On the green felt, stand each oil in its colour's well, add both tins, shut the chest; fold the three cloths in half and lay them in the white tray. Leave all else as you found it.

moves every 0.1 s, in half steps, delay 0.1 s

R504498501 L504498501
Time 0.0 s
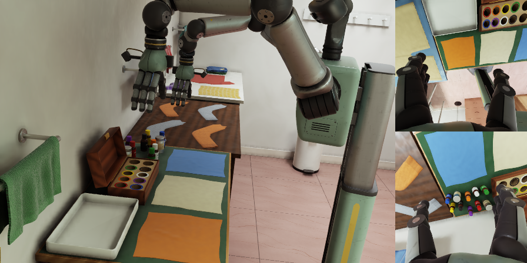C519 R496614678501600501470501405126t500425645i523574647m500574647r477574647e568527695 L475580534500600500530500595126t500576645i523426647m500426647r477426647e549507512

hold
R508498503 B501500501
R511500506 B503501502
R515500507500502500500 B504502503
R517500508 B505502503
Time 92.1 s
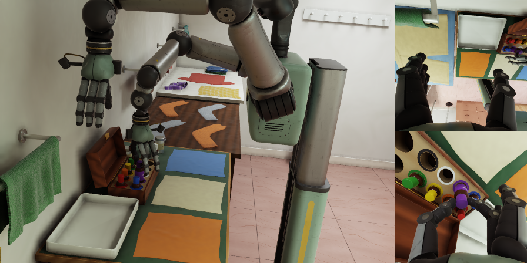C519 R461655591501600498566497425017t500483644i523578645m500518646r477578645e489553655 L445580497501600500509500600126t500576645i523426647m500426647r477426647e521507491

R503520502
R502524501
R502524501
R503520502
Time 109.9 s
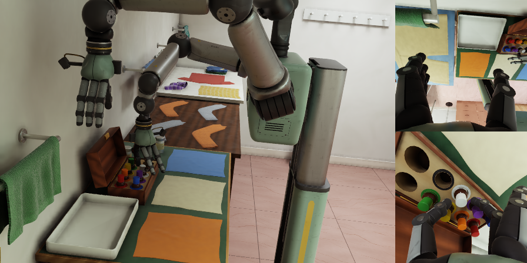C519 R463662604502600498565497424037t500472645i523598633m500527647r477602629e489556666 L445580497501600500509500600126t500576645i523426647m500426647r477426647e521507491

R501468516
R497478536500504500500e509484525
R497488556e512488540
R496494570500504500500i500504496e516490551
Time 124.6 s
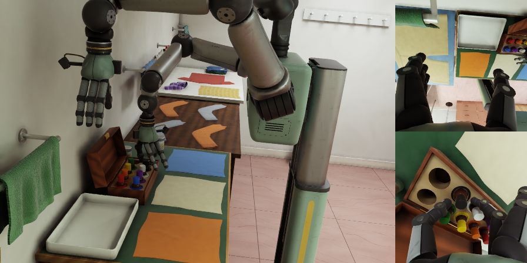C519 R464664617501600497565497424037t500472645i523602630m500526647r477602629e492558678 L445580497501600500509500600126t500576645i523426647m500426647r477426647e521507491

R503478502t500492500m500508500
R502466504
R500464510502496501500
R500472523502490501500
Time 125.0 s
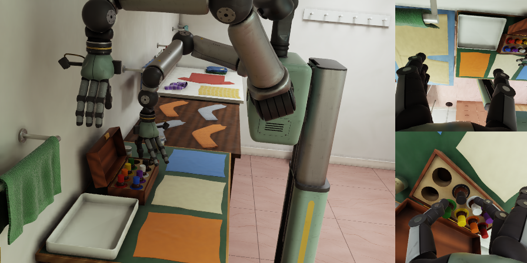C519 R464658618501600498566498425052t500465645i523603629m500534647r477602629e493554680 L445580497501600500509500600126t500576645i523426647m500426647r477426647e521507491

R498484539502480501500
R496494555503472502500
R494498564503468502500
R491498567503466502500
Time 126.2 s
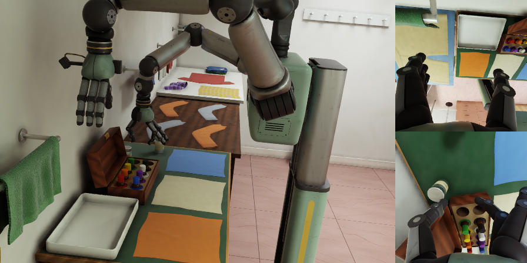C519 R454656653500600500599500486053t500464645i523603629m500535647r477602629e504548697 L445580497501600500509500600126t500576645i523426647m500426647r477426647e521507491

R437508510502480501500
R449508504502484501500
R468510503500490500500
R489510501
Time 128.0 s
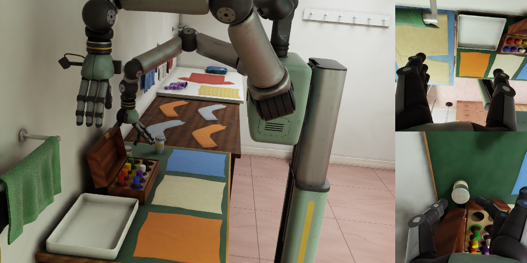C519 R440660655500600500600500501053t500464645i523603629m500535647r477602629e498553689 L445580497501600500509500600126t500576645i523426647m500426647r477426647e521507491

R504516501
R503520500
R502522501
R502522501
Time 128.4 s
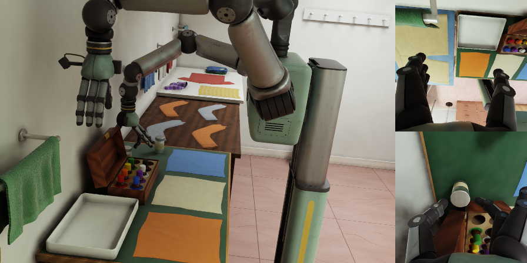C519 R440664655500600500600500501053t500464645i523603629m500535647r477602629e497555689 L445580497501600500509500600126t500576645i523426647m500426647r477426647e521507491

R502516501
R502510501
hold
hold
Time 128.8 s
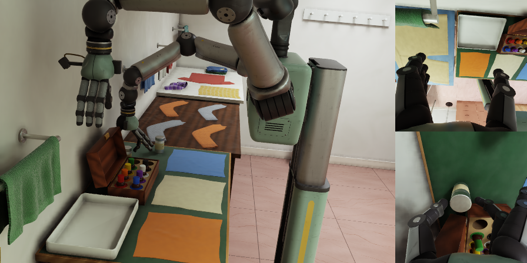C519 R440667655500600500600500501053t500464645i523603629m500535647r477602629e497558689 L445580497501600500509500600126t500576645i523426647m500426647r477426647e521507491

hold
Rt500504500m500496500
Rt500505500m500495500
Rt500505500m500495500
Rt500506500m500495500
Rt500506500m500494500
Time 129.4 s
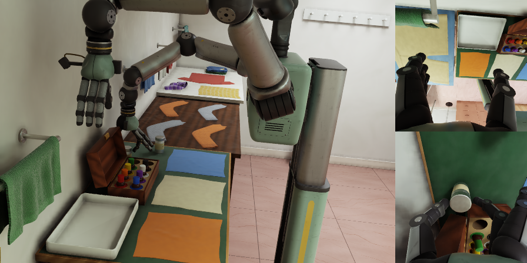C519 R440667655500600500600500501046t500467645i523603629m500531647r477602629e497558689 L445580497501600500509500600126t500576645i523426647m500426647r477426647e521507491

Rt500506500m500494500
Rt500501500m500498500
Rt500505499i500498502m500492498
Rt500510497i500494505m500484495r500496503
Rt500514496m500479493r500493506
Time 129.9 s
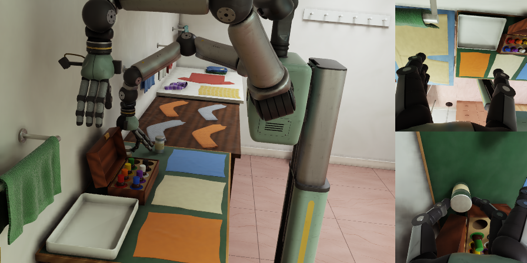C519 R440667655500600500600500501039t500471646i523603629m500527647r477602629e497558689 L445580497501600500509500600126t500576645i523426647m500426647r477426647e521507491

Ri500494505r500491507
Rt500514496i500494505r500494505
Ri500494505r500495503
Rt500514496i500493505r500498501
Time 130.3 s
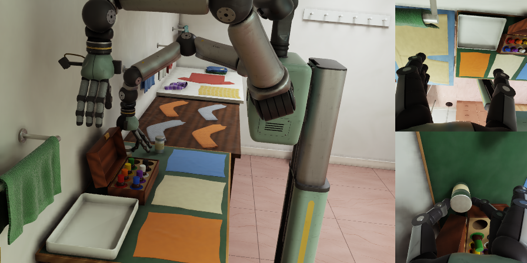C519 R440667655500600500600500501036t500472645i523596635m500526646r477592638e497558689 L445580497501600500509500600126t500576645i523426647m500426647r477426647e521507491

Ri500494504m500480493r500498501
Ri500497502r500495503
Ri500496502r500494503
R504496501
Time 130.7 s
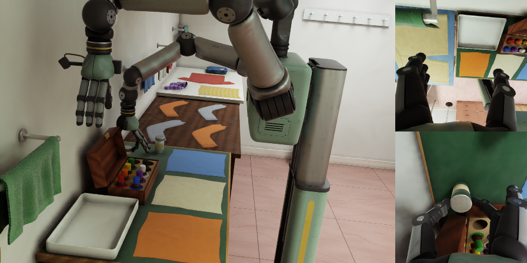C519 R440667655500600500600500501036t500472645i523589640m500526646r477588640e497558689 L445580497501600500509500600126t500576645i523426647m500426647r477426647e521507491

R504492501i500496502r500496502
R502482501i500496502r500495502
R502474501i500495502r500495502
R507468501500498500500
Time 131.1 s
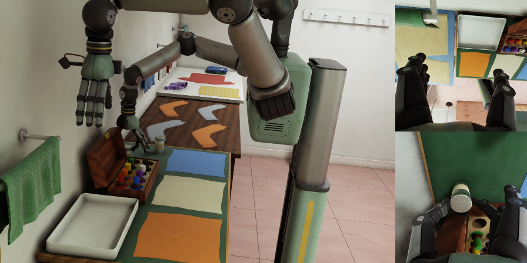C519 R440666655500600500600500501036t500472645i523585642m500526646r477582643e497557689 L445580497501600500509500600126t500576645i523426647m500426647r477426647e521507491

R513466500500496500500i500496502r500498501
R521464499500492500500i500497502
R530460498500488500500
R536458495500486500500
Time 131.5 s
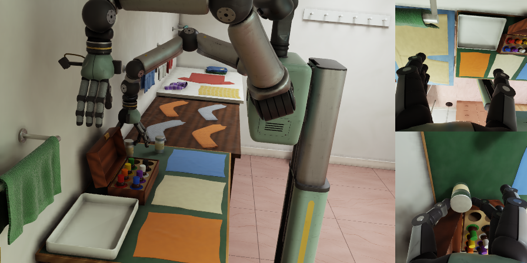C519 R443658655500600500600500505036t500472645i523579645m500526646r477578645e500551692 L445580497501600500509500600126t500576645i523426647m500426647r477426647e521507491

R538458497500484500500
R536462490500482500500
R528470476500482500500
R518480461500480500500
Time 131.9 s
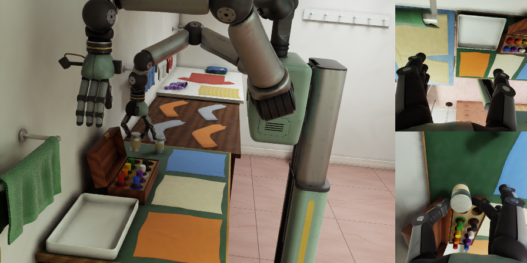C519 R450650654500600500599500516036t500472645i523578645m500526646r477578645e504546696 L445580497501600500509500600126t500576645i523426647m500426647r477426647e521507491

R508490451500480500500
R502496446500480500500
R500498444500480500500
R500498447500480500500
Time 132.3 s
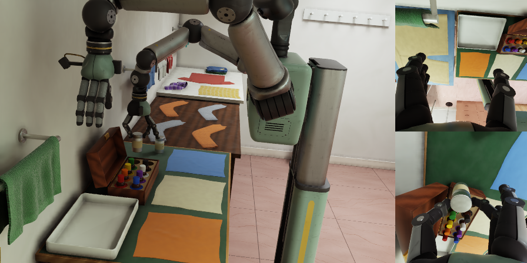C519 R452648643500600500595500531036t500472645i523578645m500526646r477578645e501544691 L445580497501600500509500600126t500576645i523426647m500426647r477426647e521507491

R502500451500482500500
R504506462500486500500
R502518481499492502500
R502522494
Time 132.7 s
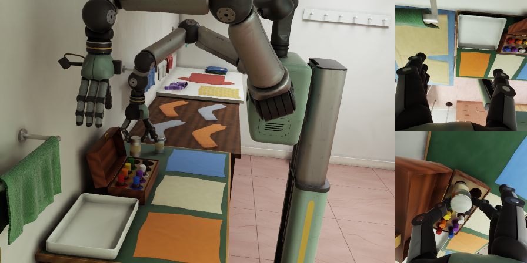C519 R452648633500600501590500544036t500472645i523578646m500526646r477578645e497544683 L445580497501600500509500600126t500576645i523426647m500426647r477426647e521507491

R502516501
R502506501
hold
hold
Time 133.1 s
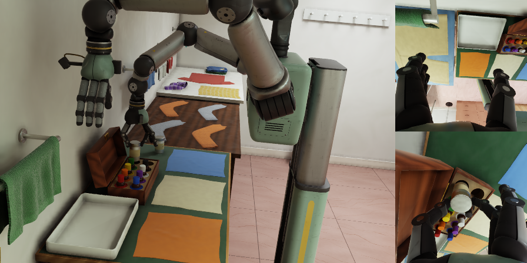C519 R452652632500600500589500545036t500472645i523578646m500526646r477578645e496546682 L445580497501600500509500600126t500576645i523426647m500426647r477426647e521507491

R503500502
R502502504500500497500
R504504505
R503504502
R503504502
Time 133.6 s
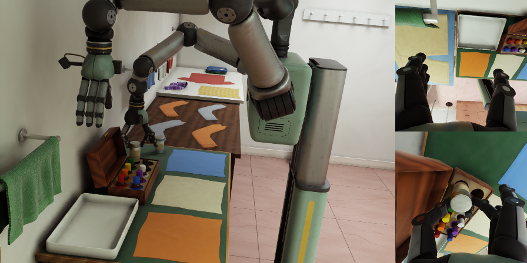C519 R452653632501600500589499545036t500472645i523578646m500526646r477578645e496547682 L445580497501600500509500600126t500576645i523426647m500426647r477426647e521507491

R503504502
R503506502
R502506501
R502506501
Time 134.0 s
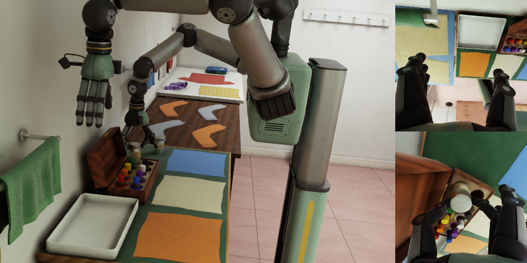C519 R452654632501600500589499545036t500472645i523578646m500526646r477578645e496548682 L445580497501600500509500600126t500576645i523426647m500426647r477426647e521507491

R502506501
R502504501
R503502502
hold
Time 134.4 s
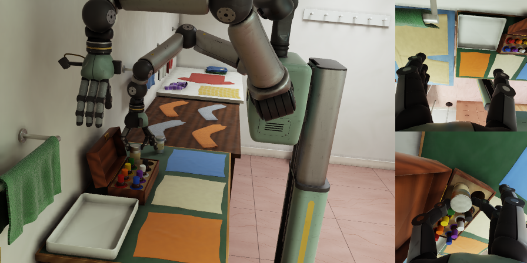C519 R452656632501600500589499545036t500472645i523578646m500526646r477578645e496549682 L445580497501600500509500600126t500576645i523426647m500426647r477426647e521507491

R502500501
hold
hold
R504500501
R504504501
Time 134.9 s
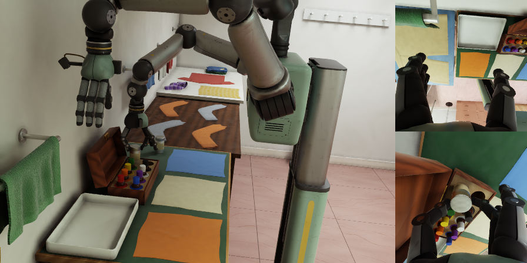C519 R452656632501600500589499545036t500472645i523578646m500526646r477578645e495549682 L445580497501600500509500600126t500576645i523426647m500426647r477426647e521507491

R502510501
R502514501
R503518502
R503520502
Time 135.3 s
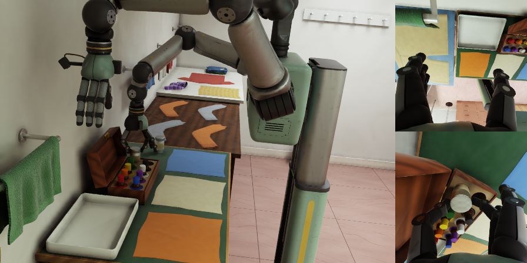C519 R452659632501600500589499545036t500472645i523578646m500526646r477578645e495550682 L445580497501600500509500600126t500576645i523426647m500426647r477426647e521507491

R502522501
R502520501
R502514501
R502510501
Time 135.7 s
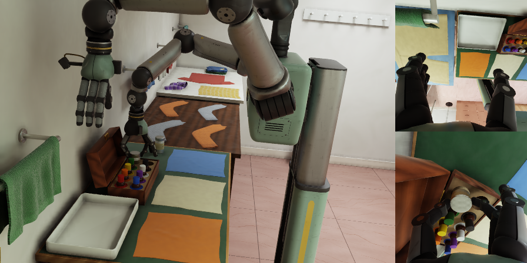C519 R452664632501600500589499545036t500472645i523578646m500526646r477578645e494554681 L445580497501600500509500600126t500576645i523426647m500426647r477426647e521507491

R504506501
R504504501
hold
hold
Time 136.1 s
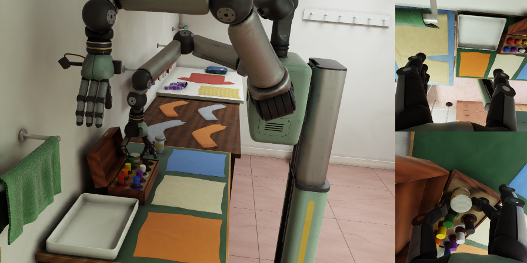C519 R452666632501600500589499545036t500472645i523578646m500526646r477578645e494555681 L445580497501600500509500600126t500576645i523426647m500426647r477426647e521507491

hold
Rt500507498m500490497
Rt500499500m500499500
Rm500501500
Rt500499500
hold
Rt500499500m500501500
Rt500495500i500502499m500505500r500502499
Rt500492500i500513493m500508500r500512493
Rt500494500i500517489m500506500r500517491
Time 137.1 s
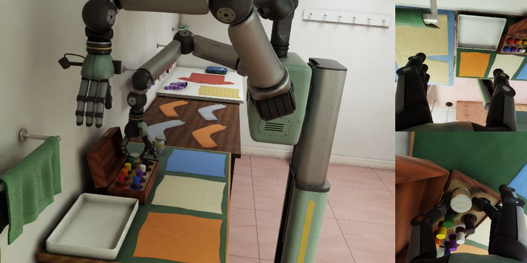C519 R452665632501600500589499545042t500469645i523578645m500529647r477578645e494555681 L445580497501600500509500600126t500576645i523426647m500426647r477426647e521507491

Ri500517489m500503500r500516490
Rt500499500i500511492r500513491
Ri500509493r500505495
Rr500508493
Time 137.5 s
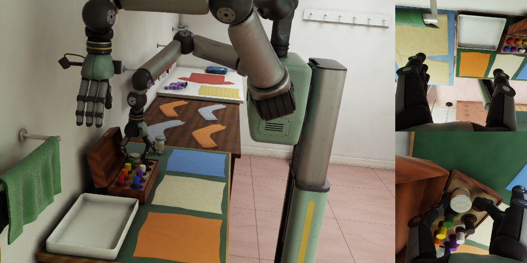C519 R452665632501600500589499545053t500464645i523597634m500534647r477595635e494555681 L445580497501600500509500600126t500576645i523426647m500426647r477426647e521507491

Rr500504497
Ri500502498
Rr500504497
hold
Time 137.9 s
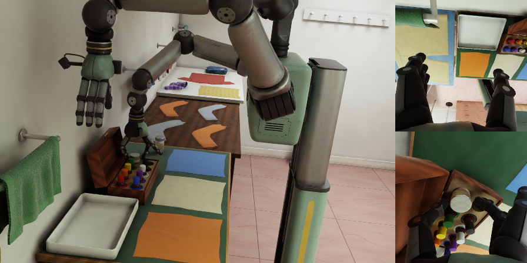C519 R452665632501600500589499545053t500464645i523602630m500534647r477601631e494555681 L445580497501600500509500600126t500576645i523426647m500426647r477426647e521507491

R502496501
R502490501
R502478501
R503466502r500502498
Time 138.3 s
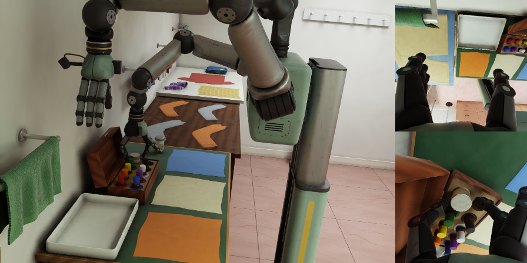C519 R452664632501600500589499545053t500464645i523602629m500534647r477601631e494554681 L445580497501600500509500600126t500576645i523426647m500426647r477426647e521507491

R508464509500504500500
R513470520500510500500
R520482536500518500500e517488531
R529490550499526502500e525494547
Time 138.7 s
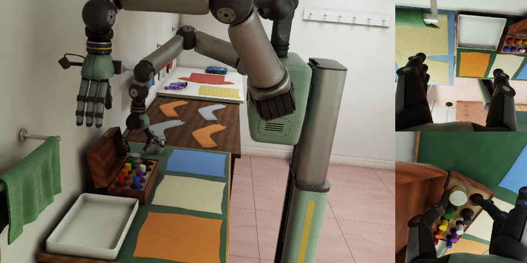C519 R454657635501600500592499540053t500464645i523602629m500534647r477601631e496550684 L445580497501600500509500600126t500576645i523426647m500426647r477426647e521507491

R533496558499532502500e528500552
R528500559500534500500
R522500560500536500500
R519500557500536500500
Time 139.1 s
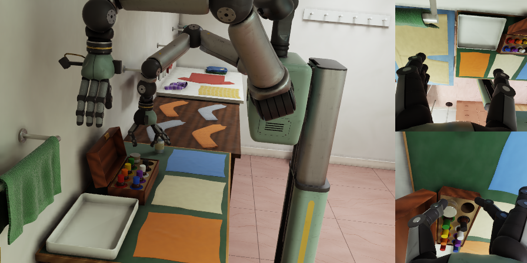C519 R459657647500600500599500516053t500464645i523602629m500534647r477601631e502549696 L445580497501600500509500600126t500576645i523426647m500426647r477426647e521507491

R518498559500536500500
R517498556501534498500
R517500556501536498500
R519500557500536500500
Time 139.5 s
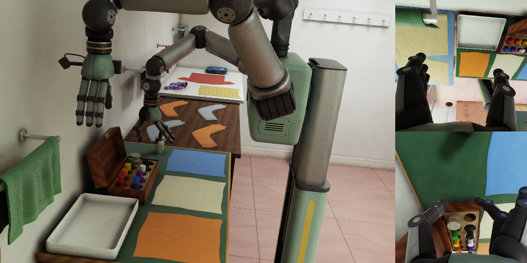C519 R463657660500600500599500489053t500464645i523602629m500534647r477601631e509551706 L445580497501600500509500600126t500576645i523426647m500426647r477426647e521507491

R518500559500536500500
R516500558500536500500e533506533
R517500556500536500500e534502531
R517498556500536500500e534504528
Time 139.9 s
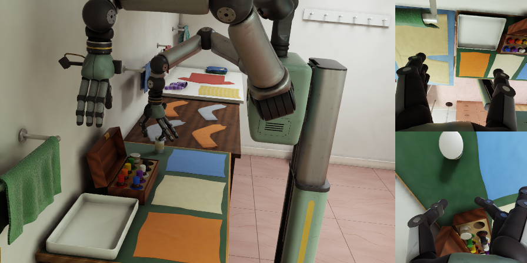C519 R467657674500600500591500459053t500464645i523602629m500534647r477601631e519553716 L445580497501600500509500600126t500576645i523426647m500426647r477426647e521507491

R517500556500534500500
R519500557500536500500
R518498555500534500500
R516498551500532500500
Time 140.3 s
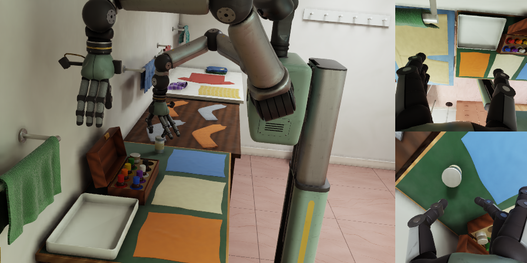C519 R470657685500600500579500438053t500464645i523602629m500534647r477601631e526555721 L445580497501600500509500600126t500576645i523426647m500426647r477426647e521507491

R513502543500526500500
R508504532500520500500
R507508521501514498500
R504510508
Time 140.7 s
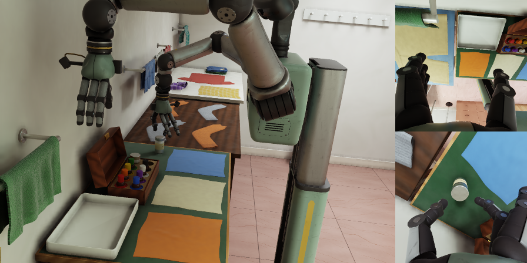C519 R472659694500600500565500424053t500464645i523602629m500534647r477601631e532557726 L445580497501600500509500600126t500576645i523426647m500426647r477426647e521507491

R503510500
hold
hold
hold
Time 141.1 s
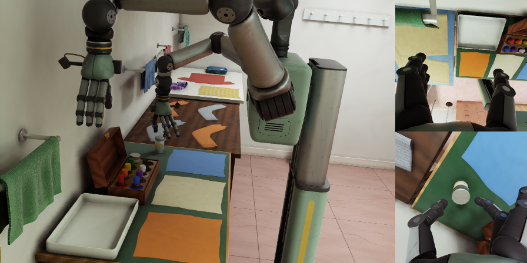C519 R472660694500600500565500424053t500464645i523602629m500534647r477601631e532558726 L445580497501600500509500600126t500576645i523426647m500426647r477426647e521507491

R503500500
R501506498
R501514498
R501520498
R503524500
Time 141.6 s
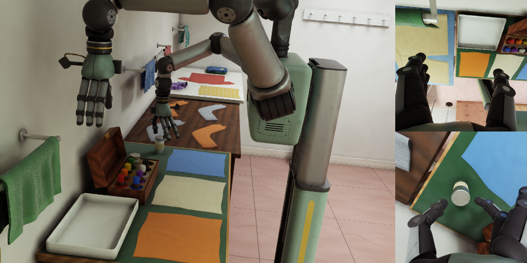C519 R472662694500600500565500424053t500464645i523602629m500534647r477601631e531559725 L445580497501600500509500600126t500576645i523426647m500426647r477426647e521507491

R503522500
R503516500
R501508498
hold
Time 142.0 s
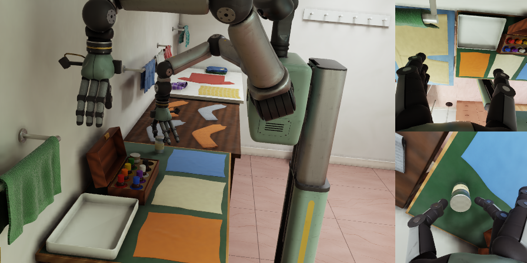C519 R472667694500600500565500424053t500464645i523602629m500534647r477601631e530561725 L445580497501600500509500600126t500576645i523426647m500426647r477426647e521507491

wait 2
Rt500504500m500496500r500502498
Rt500505500m500495500
Rt500505500m500495500
Rt500505500m500495500r500502498
Rt500505500m500495500
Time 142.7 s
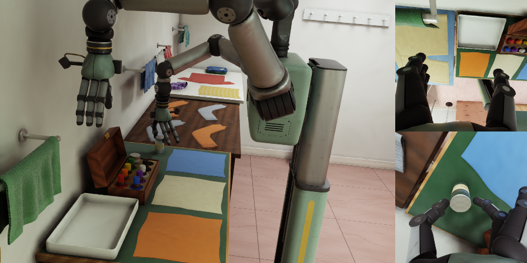C519 R472667694500600500565500424044t500468645i523602629m500530647r477600631e530561725 L445580497501600500509500600126t500576645i523426647m500426647r477426647e521507491

Rt500505500m500495500
Rt500505500m500495500
Rt500503499m500495499
Rt500508498i500496504m500488497r500500499
Rt500512496i500494505m500480493r500497503
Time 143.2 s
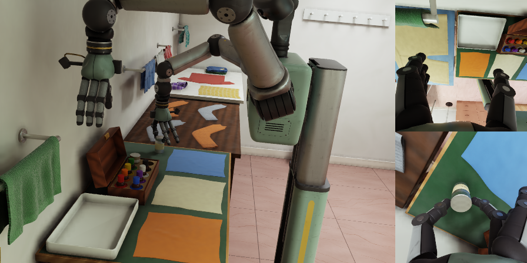C519 R472667694500600500565500424038t500471645i523602629m500527647r477600632e530561725 L445580497501600500509500600126t500576645i523426647m500426647r477426647e521507491

Rt500513496i500494505m500480493r500494505
Rt500514496i500494505m500479493r500494505
Ri500494505r500494504
Ri500493505r500495503
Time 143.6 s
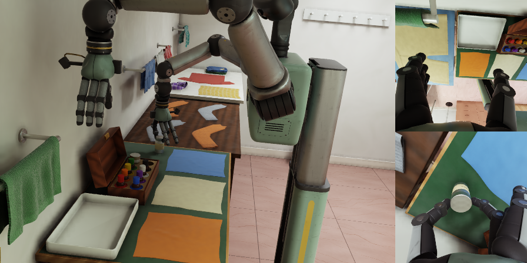C519 R472667694500600500565500424036t500472645i523596635m500526646r477593637e530561725 L445580497501600500509500600126t500576645i523426647m500426647r477426647e521507491

Rr500496502
Rr500494503
Ri500496503r500493504
R502496501i500495503r500493504
R503490500i500496502r500493503
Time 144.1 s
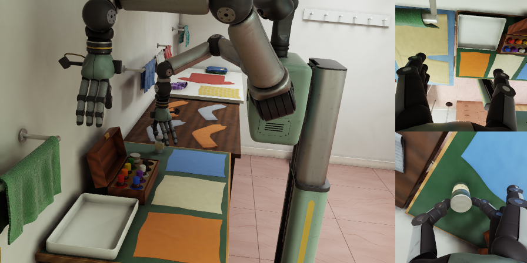C519 R472667694500600500565500424036t500472645i523589640m500526646r477584642e530561725 L445580497501600500509500600126t500576645i523426647m500426647r477426647e521507491

R501480498i500499500
R501468498i500499501r500496501
R503456500i500496502
R503444500i500497501
